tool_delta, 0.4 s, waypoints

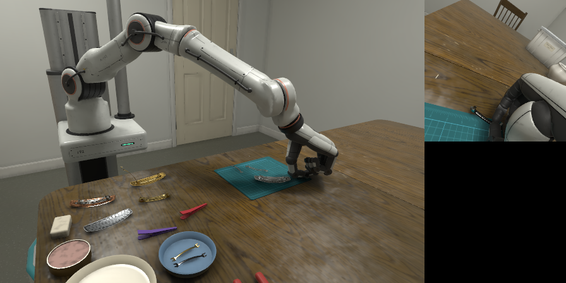R 286 369 689, 2 100 4, 98 -3 21, 0, tips 24 56 154, 27 75 156, 9 61 102, -14 57 91, -30 55 82. Camera 368, 1 35 94, 100 -2 0

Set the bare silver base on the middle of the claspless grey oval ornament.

R501500485500500500500t500502499i501497499m500500494r500500494l501501495
